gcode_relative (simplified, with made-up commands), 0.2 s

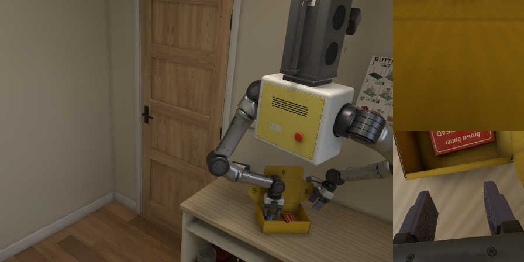R 293 4 129, -36 28 -89, 61 80 0, 56. L 135 140 55, 0 1 -100, 67 -74 0, 52. Base. Camera -1137 -660 1076, 62 69 -38, 76 -65 6

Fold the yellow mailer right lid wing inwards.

T2 G91 G1 X-8.4 Y-4.7 Z33.5 A3.4 B0.3 C-8.8 S52.0
